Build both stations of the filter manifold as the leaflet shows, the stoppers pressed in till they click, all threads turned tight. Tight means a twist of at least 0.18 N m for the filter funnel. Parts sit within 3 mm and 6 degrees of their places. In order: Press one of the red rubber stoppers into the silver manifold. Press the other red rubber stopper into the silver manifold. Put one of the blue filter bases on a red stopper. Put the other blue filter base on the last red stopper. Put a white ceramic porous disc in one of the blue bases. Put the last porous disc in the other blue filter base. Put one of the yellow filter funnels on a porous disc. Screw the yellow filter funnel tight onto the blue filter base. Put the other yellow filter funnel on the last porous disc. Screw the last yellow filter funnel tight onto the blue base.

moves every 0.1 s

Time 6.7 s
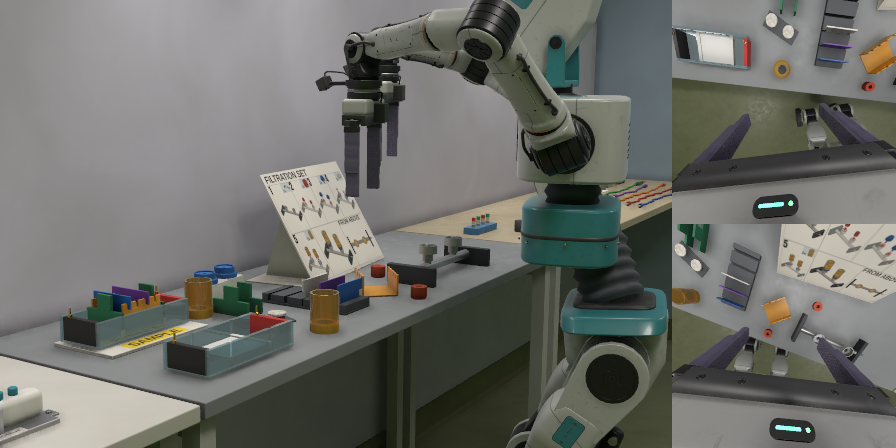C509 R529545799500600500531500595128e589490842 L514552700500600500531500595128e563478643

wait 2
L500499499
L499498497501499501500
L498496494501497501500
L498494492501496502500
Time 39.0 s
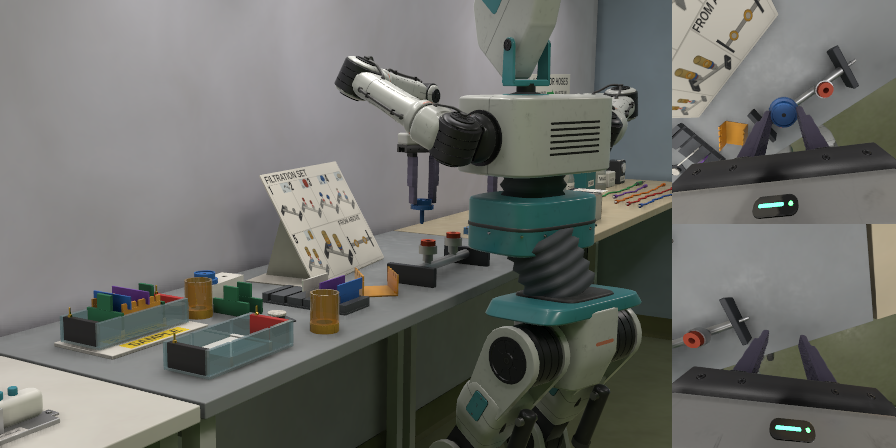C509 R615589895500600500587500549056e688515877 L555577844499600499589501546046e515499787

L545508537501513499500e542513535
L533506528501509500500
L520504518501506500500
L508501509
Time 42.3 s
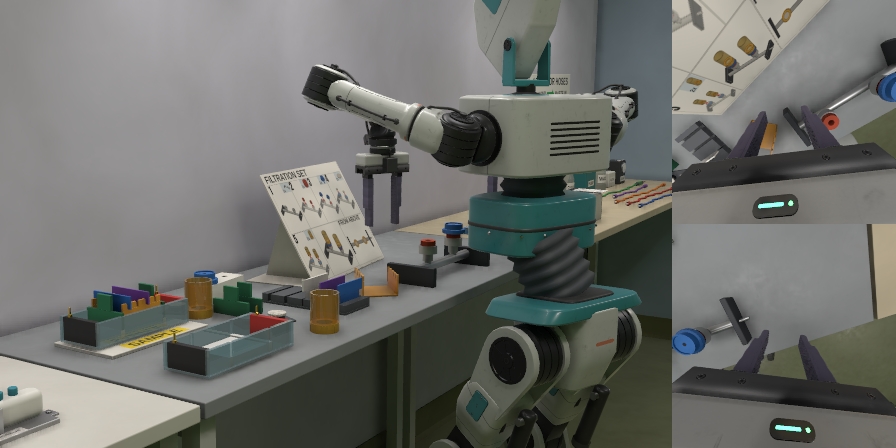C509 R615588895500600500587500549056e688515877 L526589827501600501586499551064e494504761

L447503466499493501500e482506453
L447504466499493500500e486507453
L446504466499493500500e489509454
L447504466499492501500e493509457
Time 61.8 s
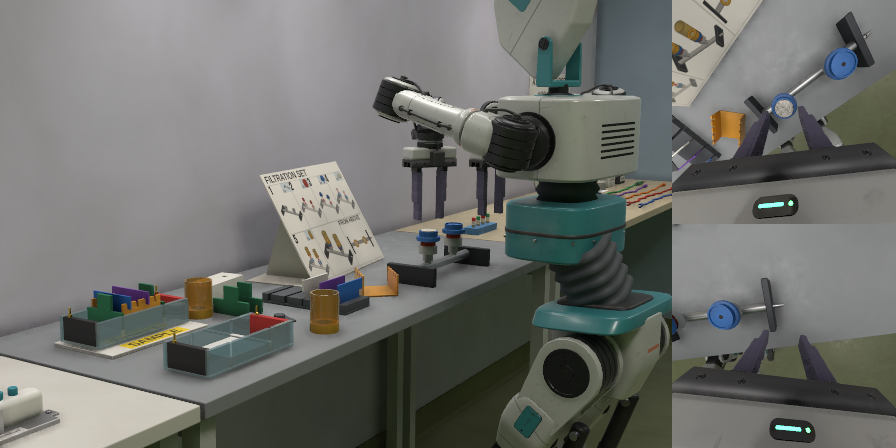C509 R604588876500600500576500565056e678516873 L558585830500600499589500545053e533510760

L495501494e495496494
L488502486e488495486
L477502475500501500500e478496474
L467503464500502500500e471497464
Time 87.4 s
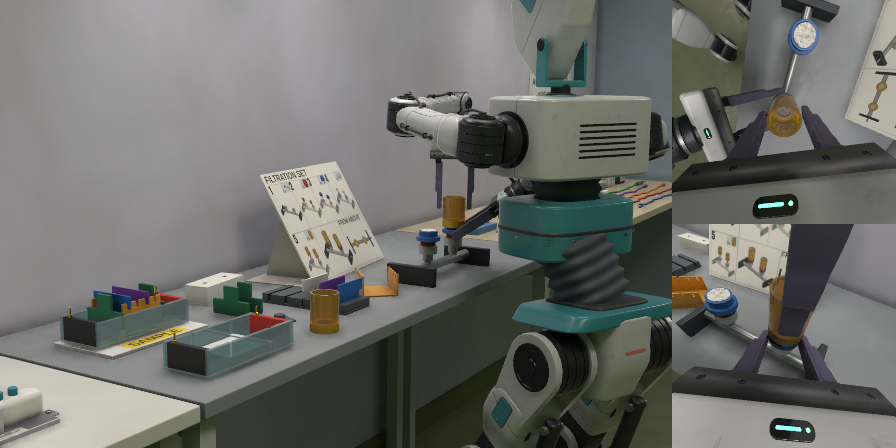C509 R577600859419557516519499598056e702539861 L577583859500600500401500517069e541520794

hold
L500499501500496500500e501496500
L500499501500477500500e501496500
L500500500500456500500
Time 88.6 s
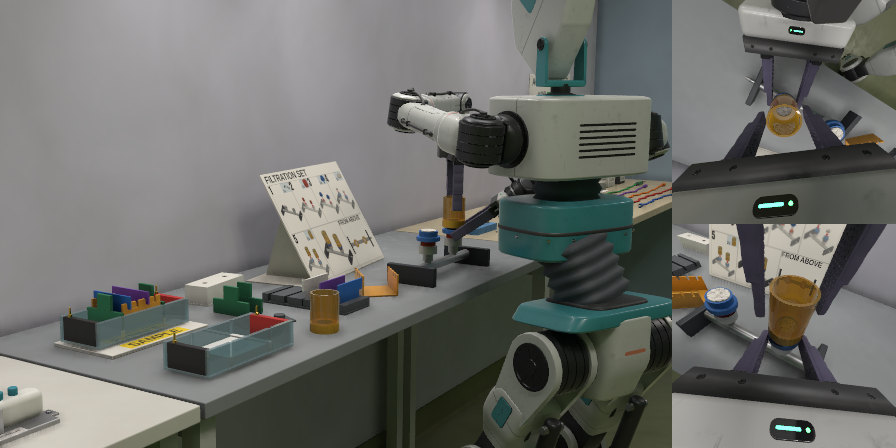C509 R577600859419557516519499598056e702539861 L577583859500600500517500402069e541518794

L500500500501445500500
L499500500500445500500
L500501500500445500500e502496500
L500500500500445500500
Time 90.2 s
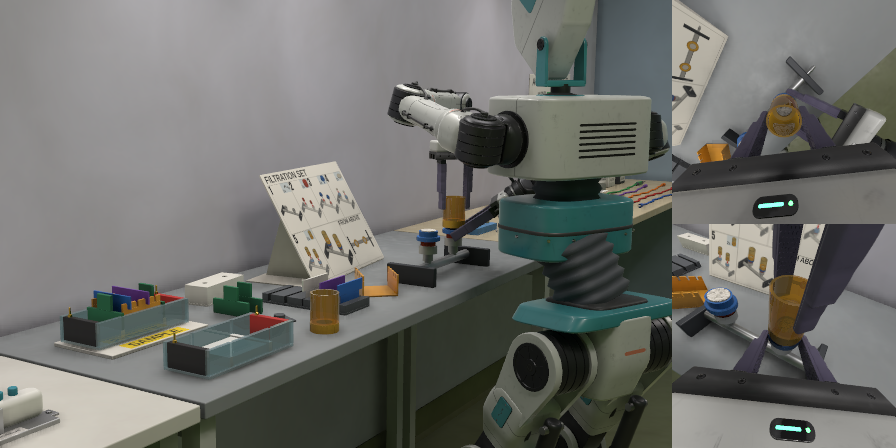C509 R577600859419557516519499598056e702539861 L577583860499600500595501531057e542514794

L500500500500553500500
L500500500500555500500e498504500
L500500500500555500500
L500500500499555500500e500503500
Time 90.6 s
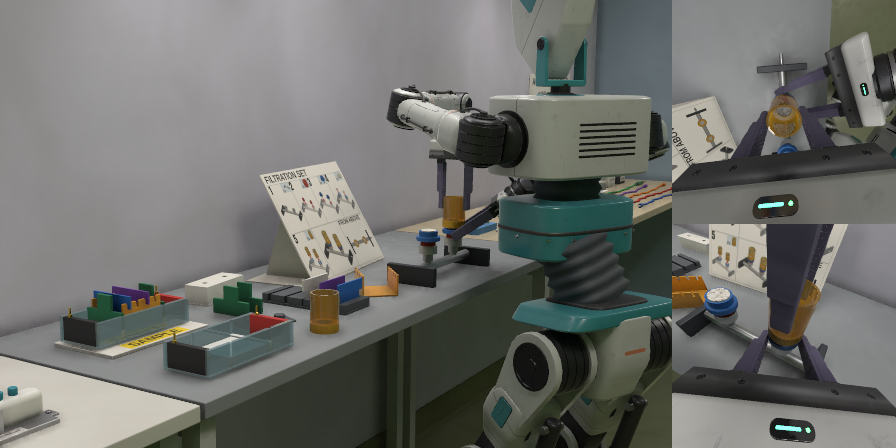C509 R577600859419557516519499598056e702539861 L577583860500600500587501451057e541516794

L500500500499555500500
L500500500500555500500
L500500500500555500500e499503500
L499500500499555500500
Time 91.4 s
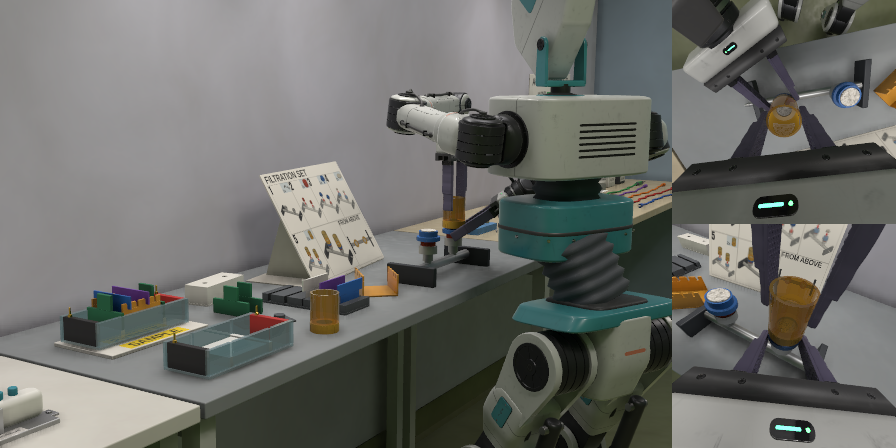C509 R577600859419557516519500598056e702539861 L577583859500600500434500425057e541519794

L500500500500556501500e501501501
L499500500500556500500
L499500501500555500500e501500501
L499500501500551501500
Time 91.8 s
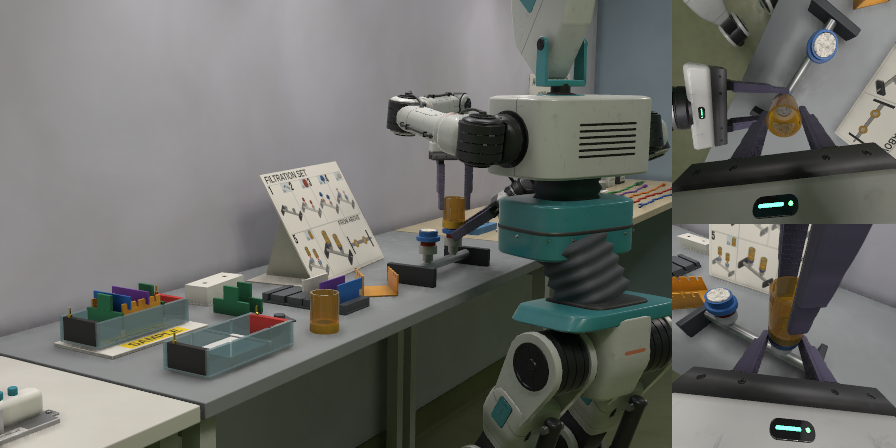C509 R577600859419557516519500598056e702539861 L577583859500600500400500498057e541520794

L500500501500532501500
hold
hold
hold
L500500501501500500512
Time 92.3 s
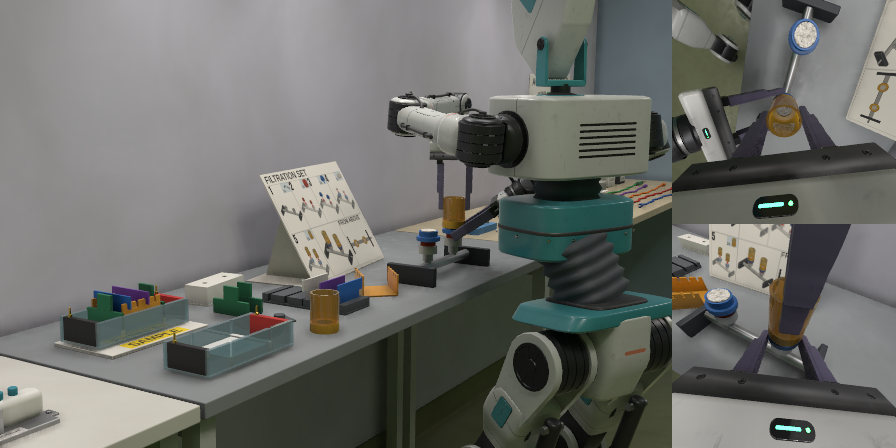C509 R577600859419557516519500598056e702539861 L577583859500600499401500516057e541520794

hold
hold
hold
L500500500
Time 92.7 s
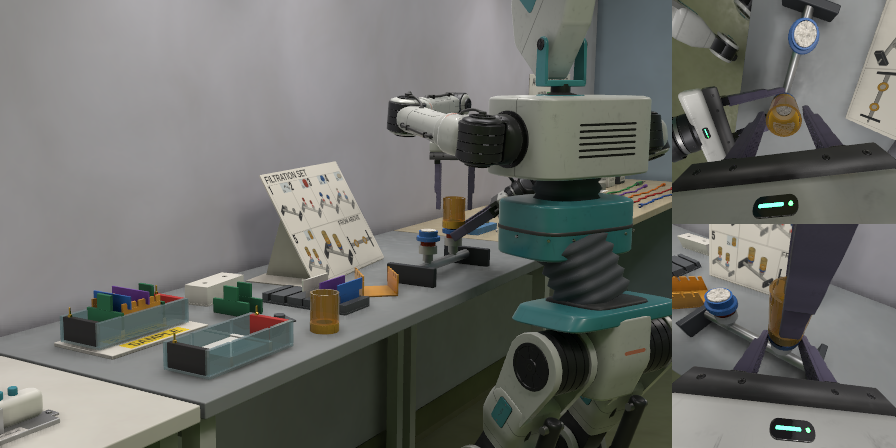C509 R577600859419557516519499598056e702539861 L577583860500600500401500516069e541520794

hold
L499500500500487500500
L500500500500464500500e501498501
L500501500500447500500
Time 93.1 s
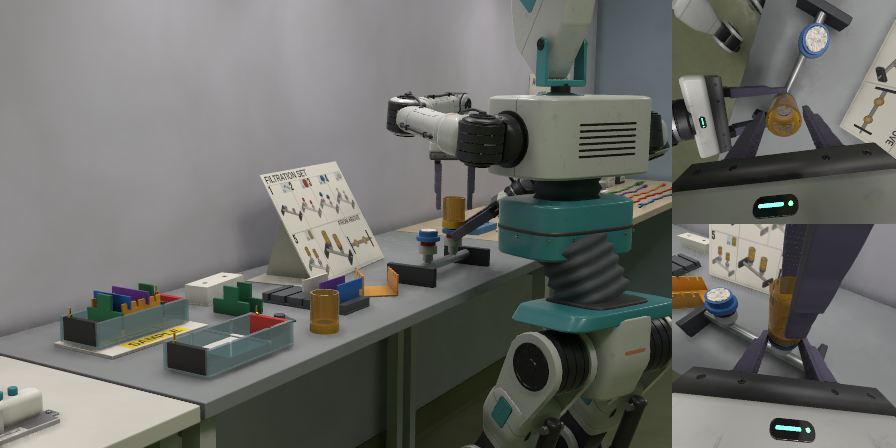C509 R577600859419557516519499598056e702539861 L577583860500600500400500491069e541520794

L500500500500442500500e501496500
L500500500500442500500
L500500500500442500500
L500501500500442500500e501496500
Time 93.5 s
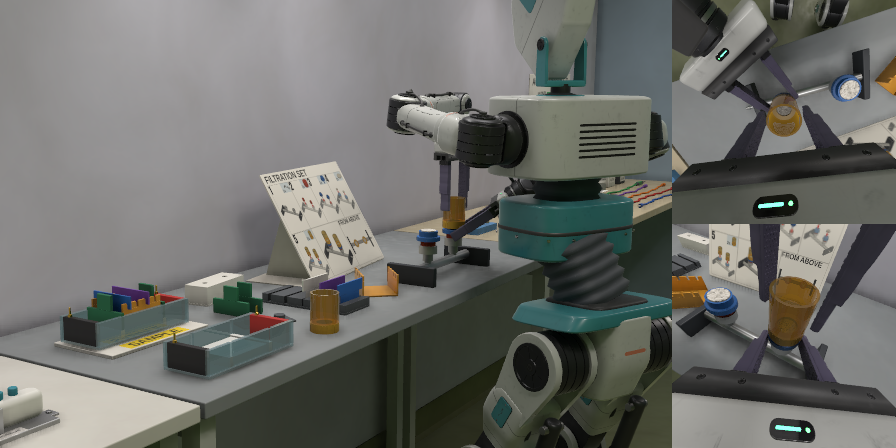C509 R577600859419557516519499598056e702539861 L577583860500600500443500418069e541519794

L500500500500442500500
L500500500500442500500
L500500500500442500500e501495499
L500500500500442500500
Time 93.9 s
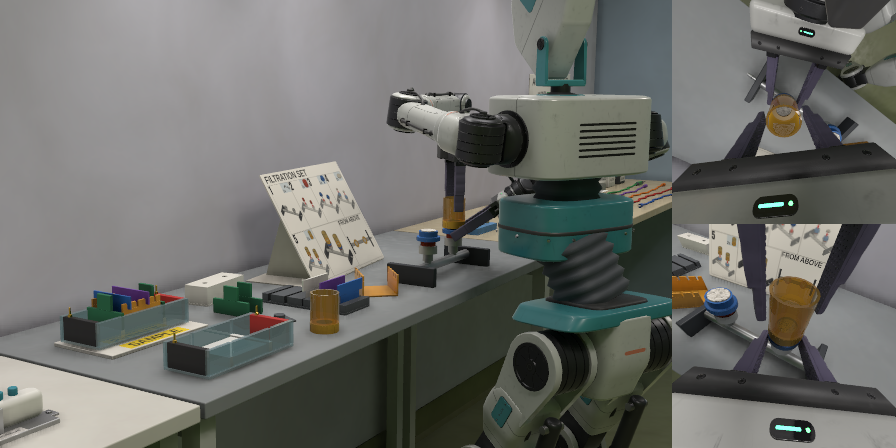C509 R577600859419557516519499598056e702539861 L577583860500600500528500404069e541517794

L500500500500442500500
L500500500500442500500
L500500500500441500500e501496500
L501500500500442500500
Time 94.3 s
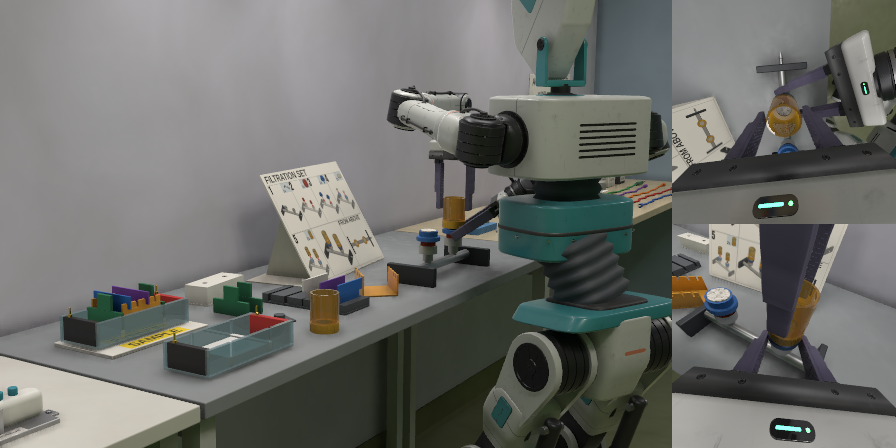C509 R577600859419557516519499598056e702539861 L577583859500600500587500451069e541516794

L500500501501442500500e501495500
L500500500500442500500
L500500500500442500500e501494498
L500501500500455500485
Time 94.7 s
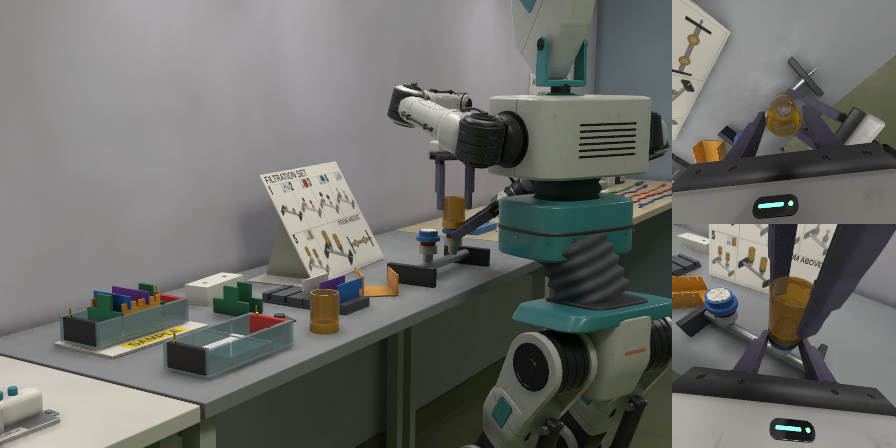C509 R577600859419557516519499598056e702539861 L577583860499600500589501546069e542514793

L500500500500478500500
hold
hold
hold
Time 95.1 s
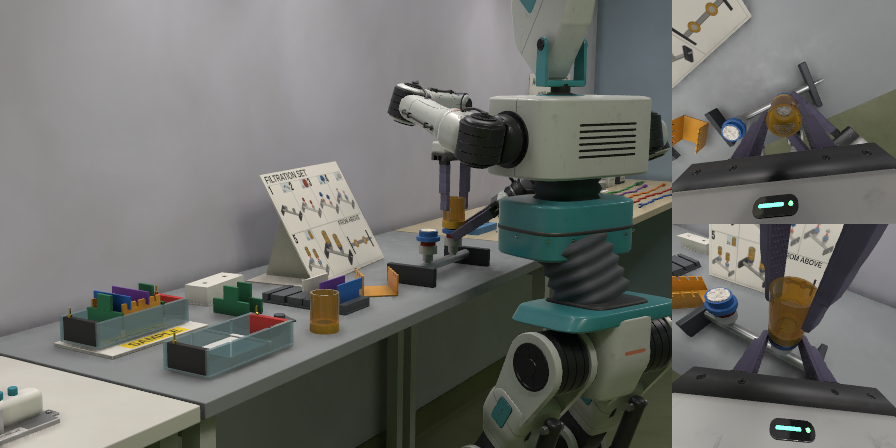C509 R577600859419557516519499598056e702539861 L577583859499600500578501562057e542513793

hold
L500500500500513500497
L500500500500535500500
L500500501500550500500e499503500
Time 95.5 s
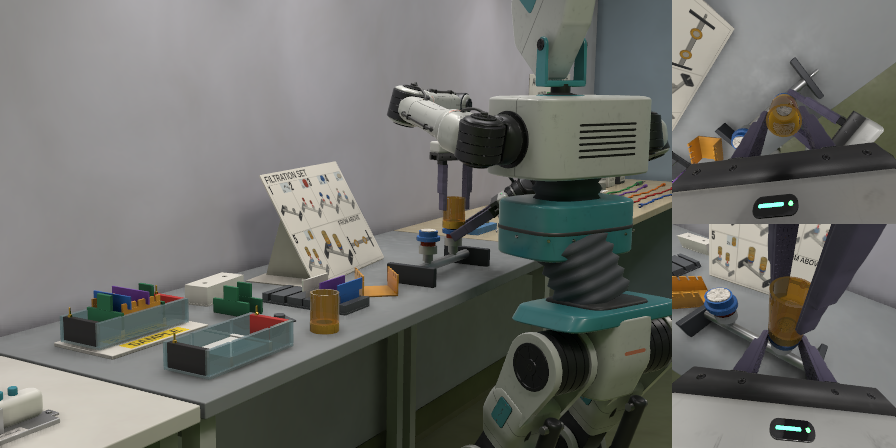C509 R577600859419557516519499598056e702539861 L577583859499600500595501532057e542514793

L500500501500554500500
L500500500500555500500
L500500500500555500500e499503501
L500500500500555500500
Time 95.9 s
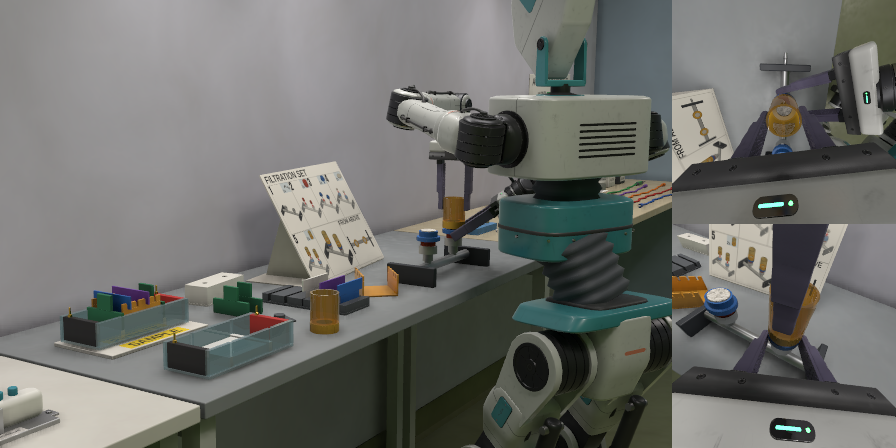C509 R577600859419557516519500598056e702539861 L577583859500600500587500451057e541516794

L500500500499555500500e501503501
L500500500499556500500
L500500500500556500500e500502501
L500500500500555500500
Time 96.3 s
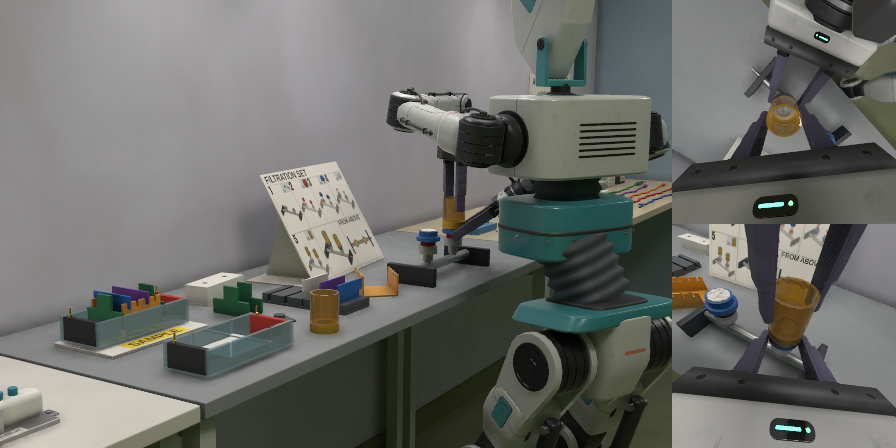C509 R577600859419557516519500598056e702539861 L577583860500600500522500402057e541517794

L500500500500555500500
L500500500500555500500e500502501
L500500500500555500500
L500500500500555501500
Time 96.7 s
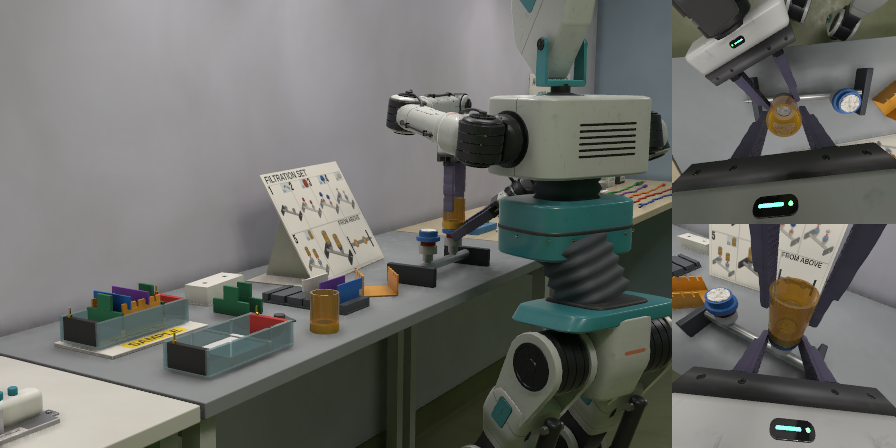C509 R577600859419557516519499598056e702539861 L577583860500600500442500418057e541519794

L500500500500555501500e501500501
L500500500500555500500
L500500500500555500500
L500500500500543500497
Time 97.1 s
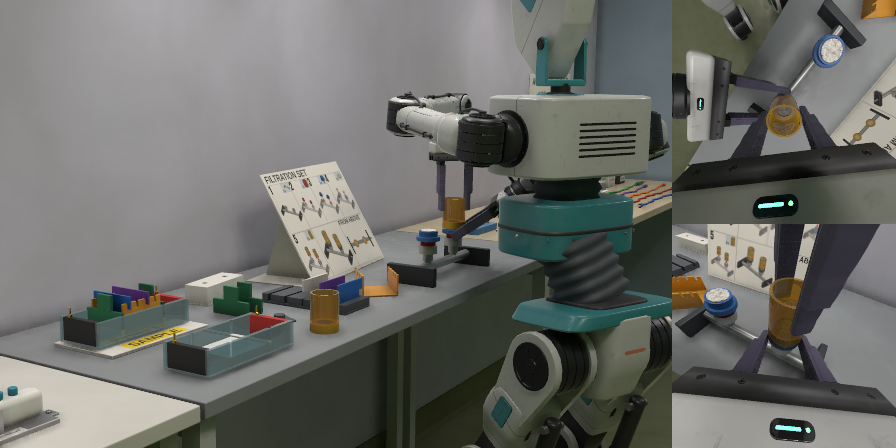C509 R577600859420557517520500598056e702539861 L577583859500600500401500485058e541520794

L500500501500521500505
L500500501500507500500
hold
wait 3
R500501500500498500522 L500500501500502500519
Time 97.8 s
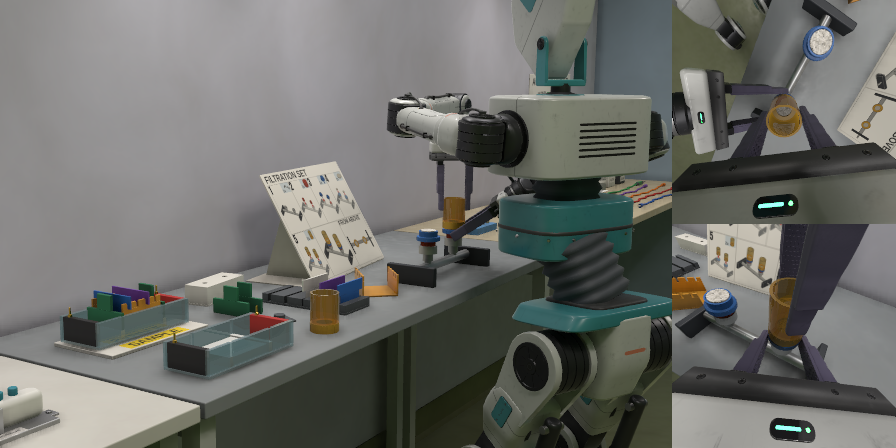C509 R577600859420557517520500598056e702539861 L577583859500600500400500495057e541521794

hold
hold
hold
hold
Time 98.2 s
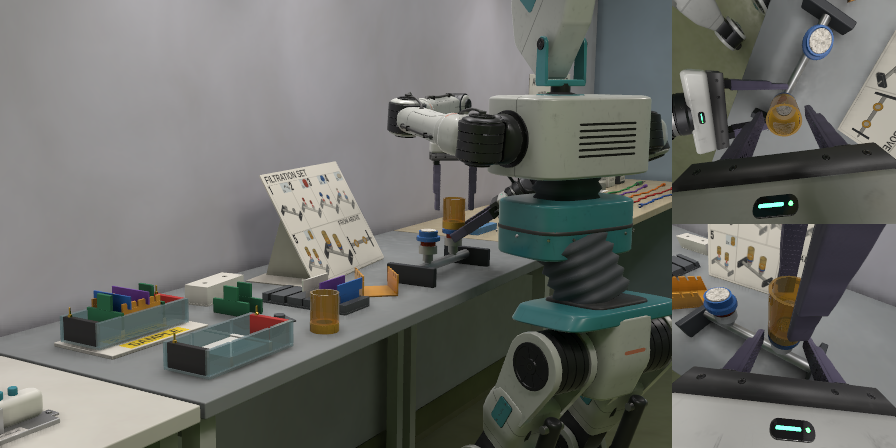C509 R577601859420557516520500598073e702539861 L577583860500600500400500496076e541520794

hold
R503497499 L500496499
R507493499 L500488499e501490499
R515485497 L497477497500496500500
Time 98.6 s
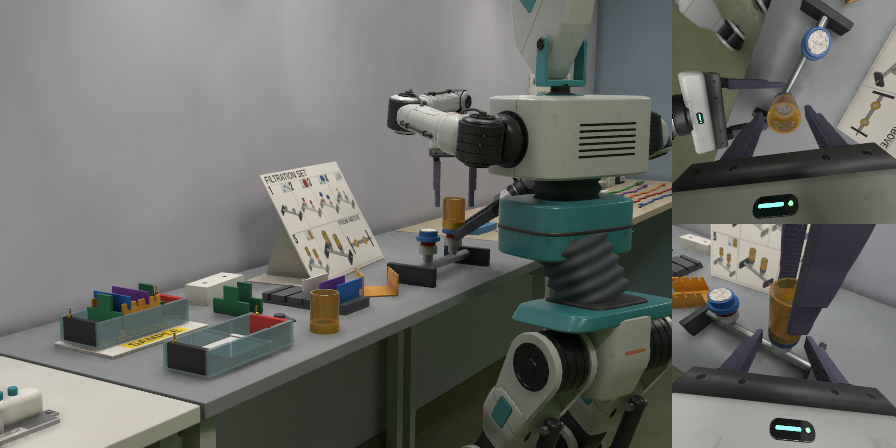C509 R579599859419557515519500598078e704538860 L577581860500600500400500496076e541519794

R525476495 L492467492500490500500
R520475491500507499500 L482471482500481500500
R503480487500518499500 L471487472500469500500
R490485486500526499500 L464500466500462500500e458495472
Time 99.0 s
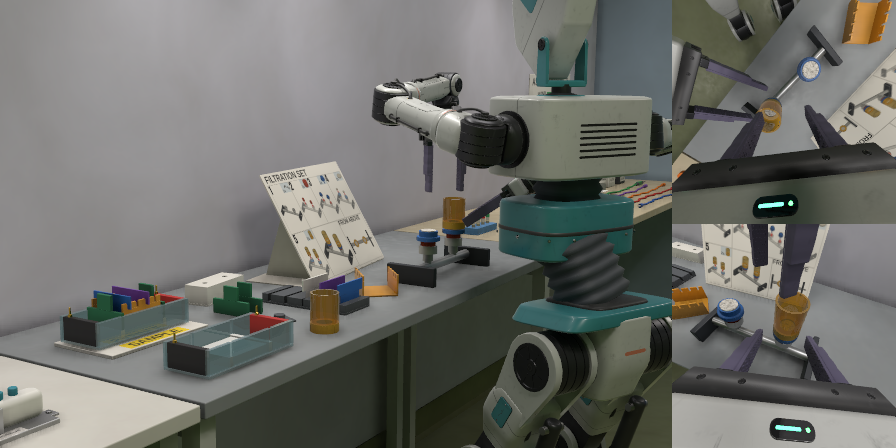C509 R586590855423558525531499595078e709536858 L570570852500600501405500467076e532513788

R486489489500530501500e427515524 L465504466499461500500e461496469
R487494491500531501500e409512520 L467503467499463500500e465497469
R497497494500534501500e405508509 L465503466499461500500
R515497499500539500500e409497498 L460504462500456500500
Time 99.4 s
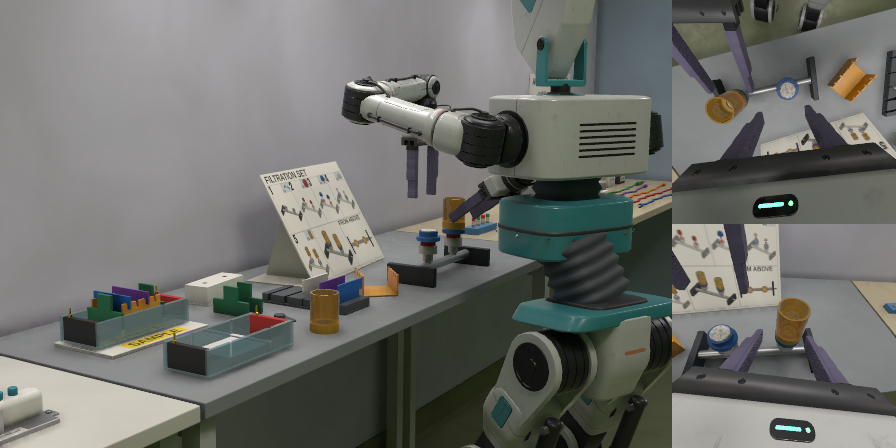C509 R583587851446558561576501565078e673541866 L552572835500600501447500415076e515512773

R527496502501537500500e427488492 L457505458500452500500
R525497502501526500500e453478492 L456505456499451500500
R518499503501515499500e473472495 L457506457499451500500
R509500503500507499500e487479497 L457509457499451500500
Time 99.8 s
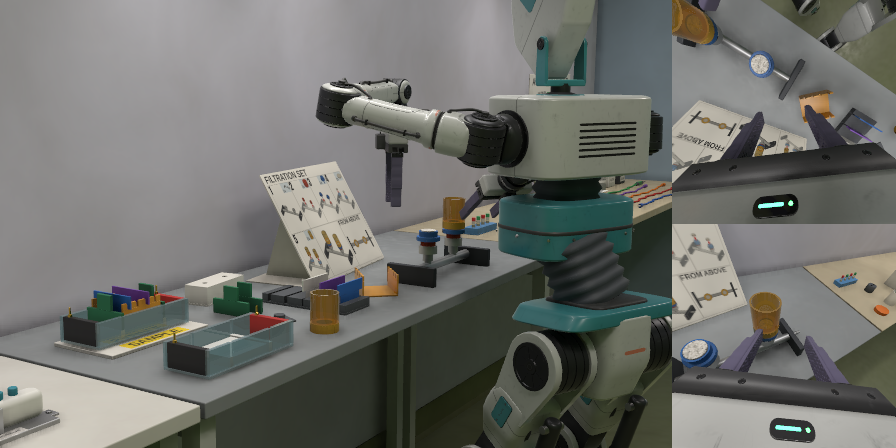C509 R592585852470557577593500536078e651533863 L533575816499600501518501402076e502512751

Re496493498 L456512457499451500500
L456514458499451500500
L456515458500451500500
L456518457500451500500
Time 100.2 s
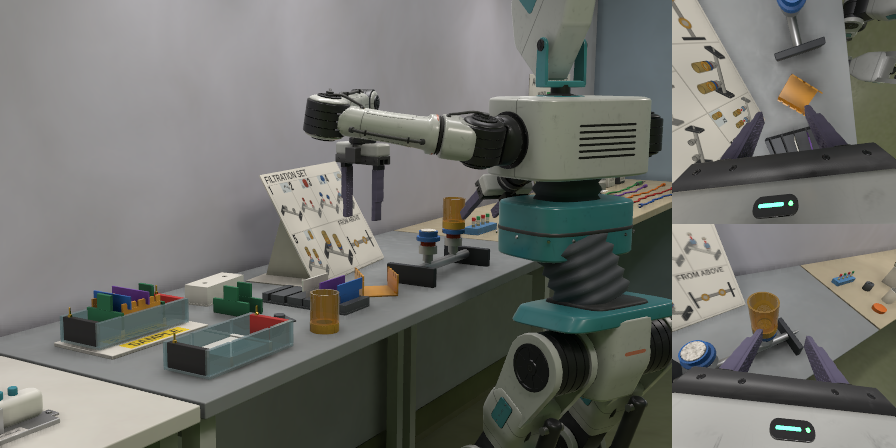C509 R592585852471557577593500535078e650531863 L513581797500600501581501441076e496518727

L456518457499451500500e500512450
L456519457499451500500e504510453
L457518458500452500500
L460517460500455500500
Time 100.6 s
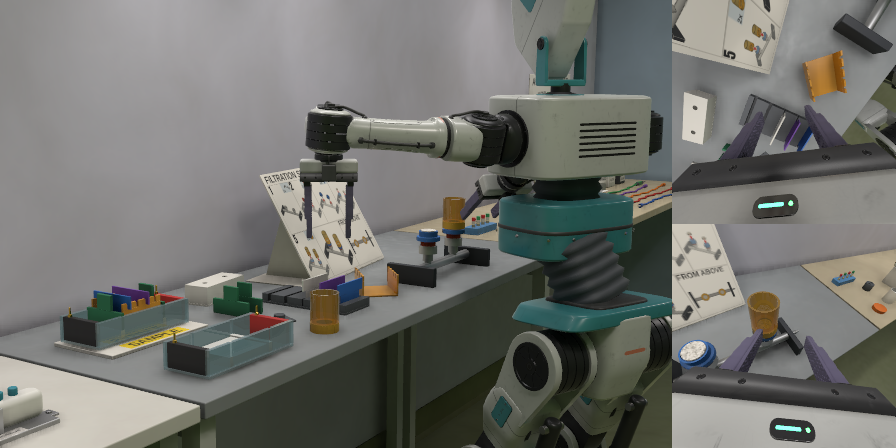C509 R592585852471557577593500536078e650530863 L494589778500600501599500511076e497523705

L466514467499462500500
L477509477499474501500
L487505487499486501500
hold
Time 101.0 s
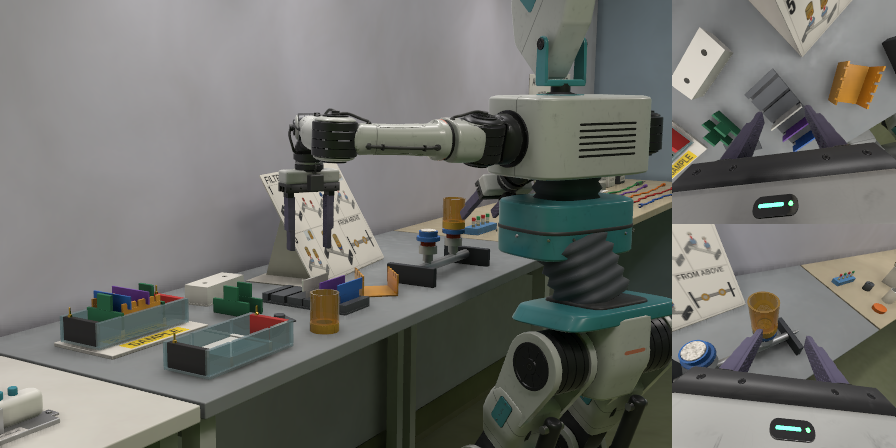C509 R592585852471557577593500535078e650530863 L485593769500600500590500544076e500526696

L499500500500499500500
hold
L500500500
B499500504
B497500515
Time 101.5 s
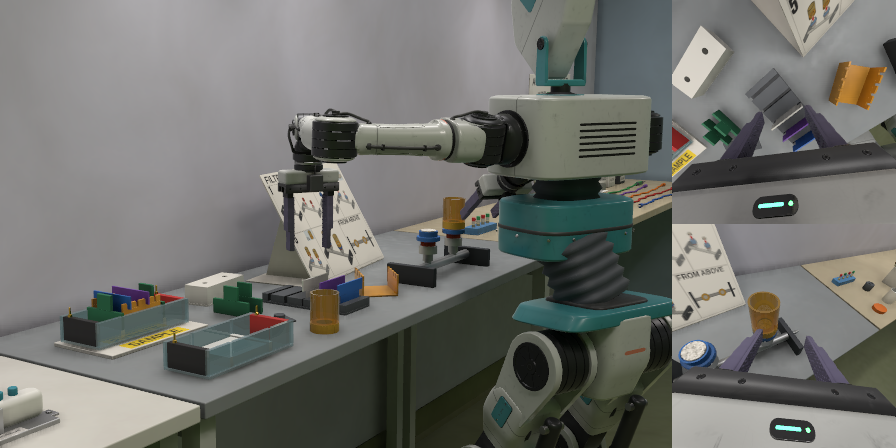C509 R592585852471557576593500536078e650530863 L485593769500600500590500544076e500526695

B493500530
L500500498 B489500546
R499499499 B486499558
B485499565
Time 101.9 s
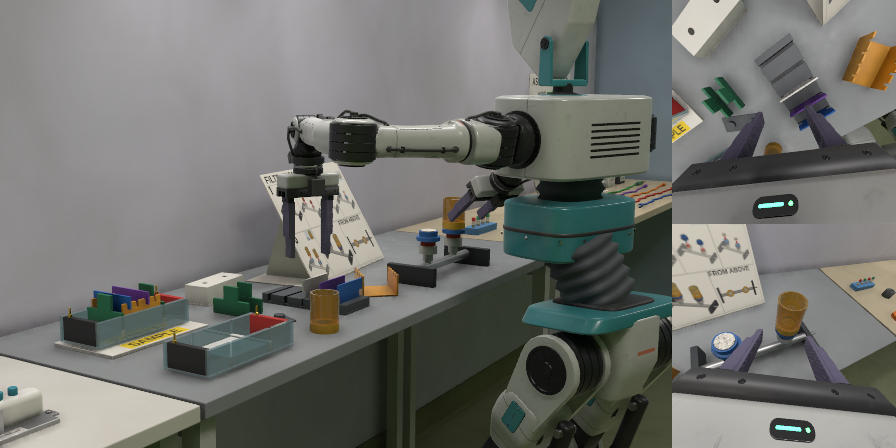C509 R583585845463557573589500545078e637530861 L486593750500600500585500553076e511527675

L500500500 B485499566
B486499562
B488499554
B490500542
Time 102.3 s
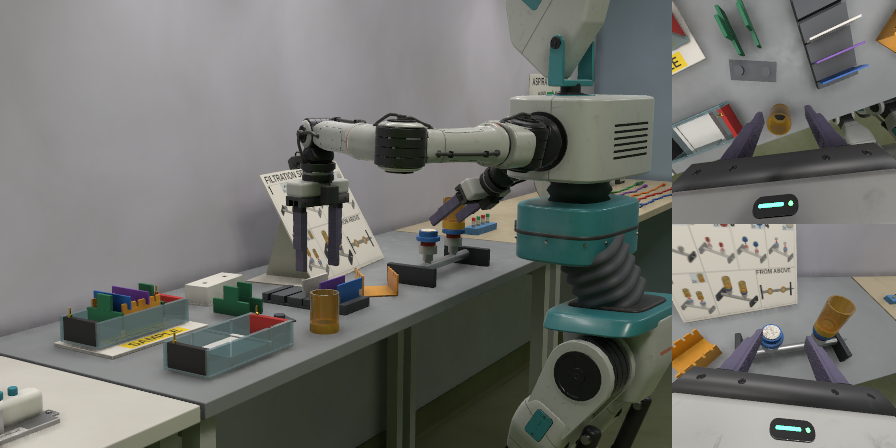C509 R567585827448557564577500563078e619530855 L493593714500600500571500570076e530527649

B494500526
R501501500 L499500501 B498500510
R501501501 L499500502
L500500502
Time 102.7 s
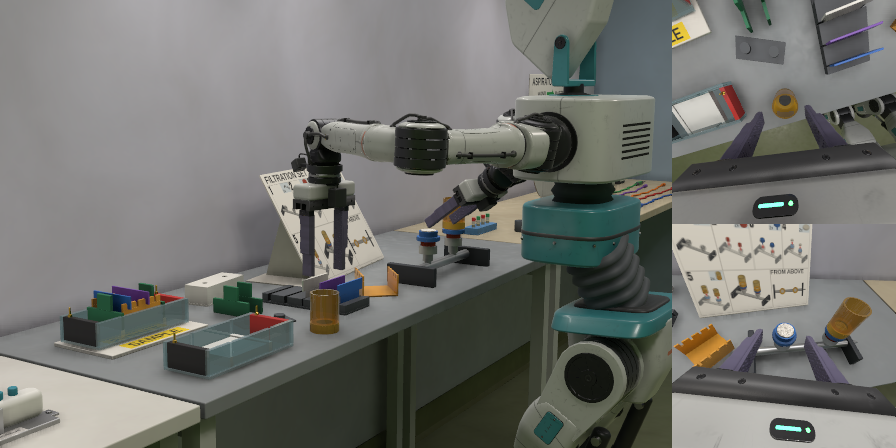C509 R564586822445557561574500567078e615530853 L495593707500600500568500573076e536527643

hold
hold
hold
L500506500
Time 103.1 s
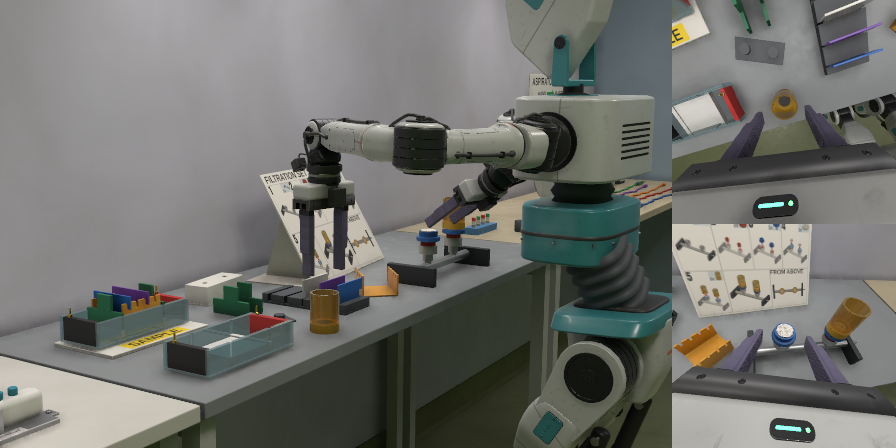C509 R564585823445557561574500567078e615530854 L495593707500600500568500573076e535526643

L501513500
L501521500
L501527500
L500528500
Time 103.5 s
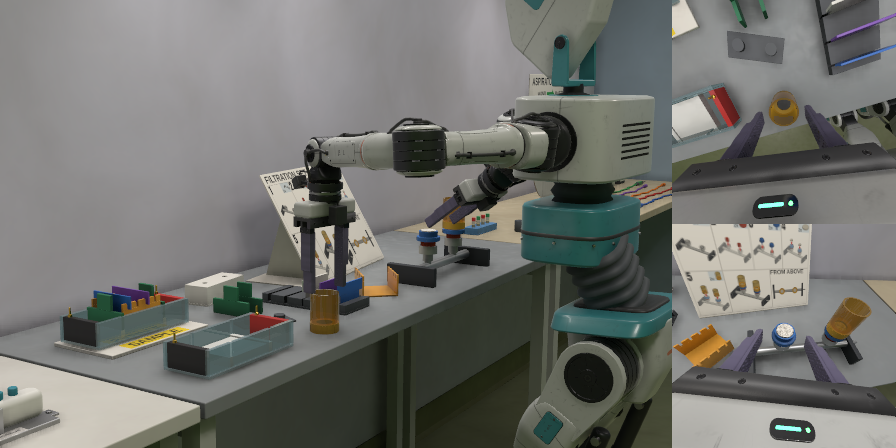C509 R564585823445557561574500567078e615530854 L495603707500600500568500573076e535528643

L500525500
L500519500
L500512500500500500477
L500505500
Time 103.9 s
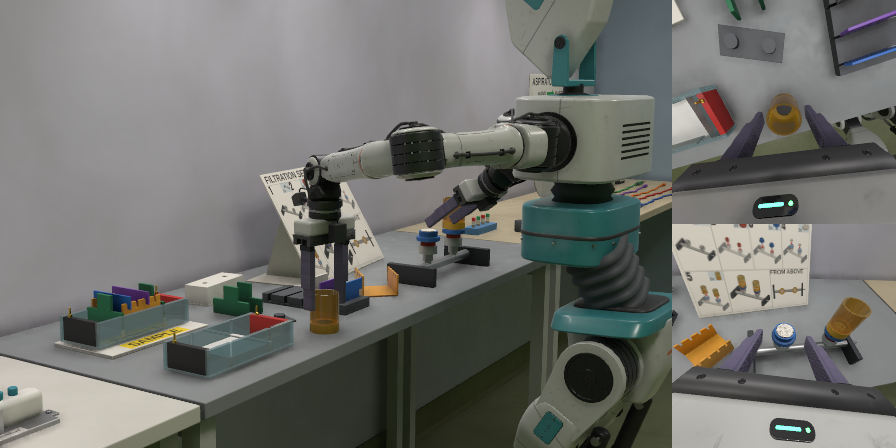C509 R564585823445557561574500567078e615530854 L495610707500600500568500573076e534529644

L500502500
hold
hold
hold
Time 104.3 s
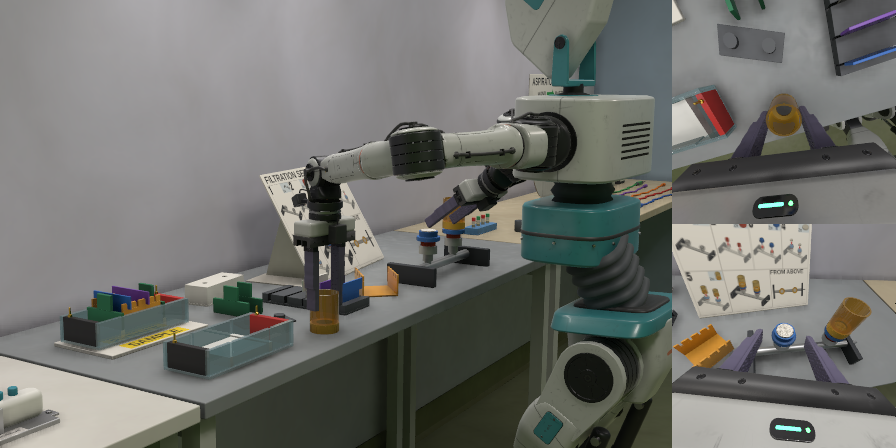C509 R564585823445557561574500567078e615530854 L495611707500600500568500573057e534529644

L500498500
R503501497e497498498 L500491500
R507501493e492494494 L500481501
R511501488e485484486 L500468500e501497499
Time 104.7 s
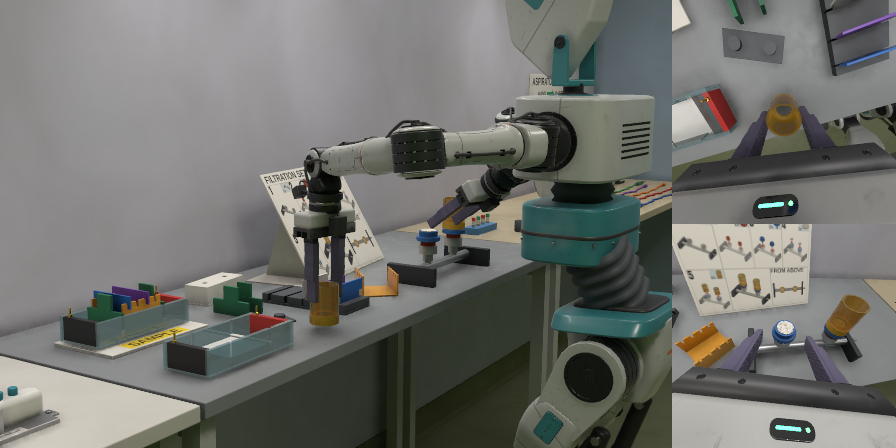C509 R566586820445557561574500567078e613529852 L495605707500600500568500573057e535528644

R514502485e480477480 L501456501e502493500
R513502487e483480482 L504451507500497500500
R509502492e489489486 L509453516500493500500
R504501497e495495492 L517462533499488500500
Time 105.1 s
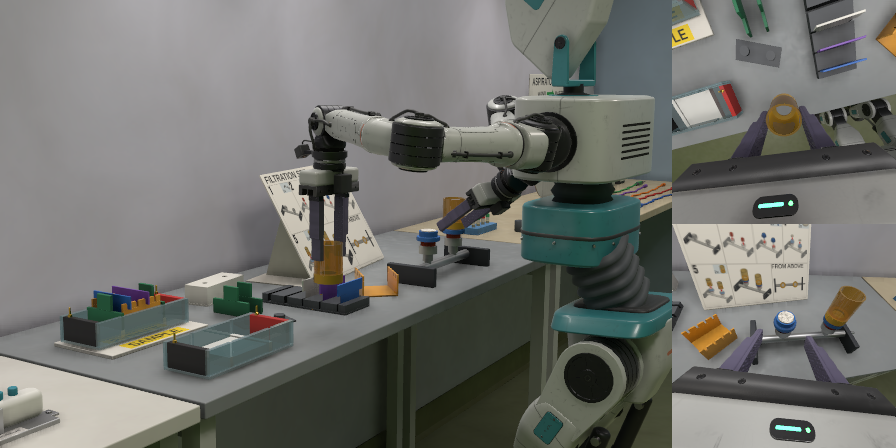C509 R571587816445557561574500567078e606522845 L498584712499600500562500578057e534525645

L523472547500483499500
L527481554500480499500
R500500500 L529486557500479500500
L530488558501478500500e480483545
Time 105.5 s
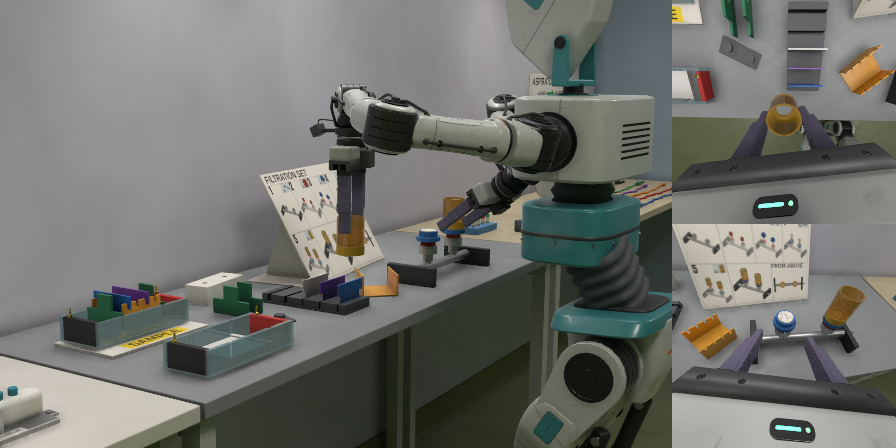C509 R571586816445557561574500567078e606521845 L510576736500600499536501593057e524519661

L530489558501478500500e483483548
L530489558501478500500e487482551
L530490558501478500500e491483555
L530492558501478500500e495486556
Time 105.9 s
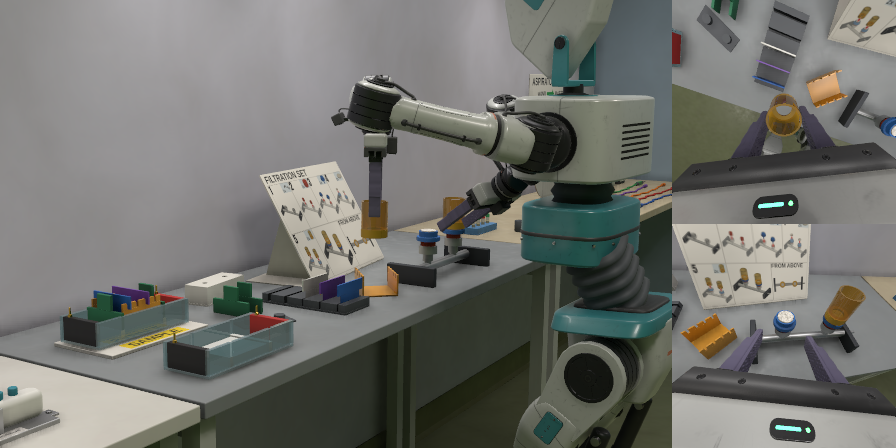C509 R571586816445557561574500567078e606521845 L524571762499600499504501600057e518511684

L530495558501478499500e500487558
L530499559501478500500e505489558
L529502559501478500500e510492559
L529504558501478500500
